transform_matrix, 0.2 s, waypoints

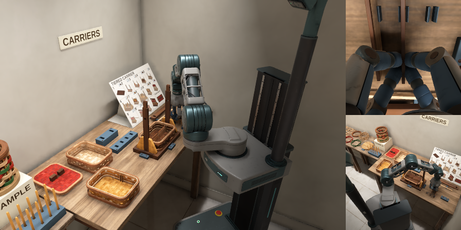R 87 -488 847, 0 0 -100, 99 -13 0, 7, tips 0 -13 156, 13 0 157, 0 13 157, -13 0 157. Base. Camera 739 766 1646, -39 -78 -49, -90 44 2
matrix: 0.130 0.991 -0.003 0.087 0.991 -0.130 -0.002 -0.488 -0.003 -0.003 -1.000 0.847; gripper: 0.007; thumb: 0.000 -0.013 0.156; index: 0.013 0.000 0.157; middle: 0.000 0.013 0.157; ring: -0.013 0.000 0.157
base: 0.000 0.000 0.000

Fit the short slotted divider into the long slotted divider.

matrix: 0.129 0.992 -0.004 0.087 0.992 -0.129 -0.003 -0.487 -0.003 -0.003 -1.000 0.864; gripper: 0.000; thumb: 0.000 -0.003 0.150; index: -0.008 0.000 0.145; middle: 0.000 -0.006 0.145; ring: 0.008 0.000 0.145
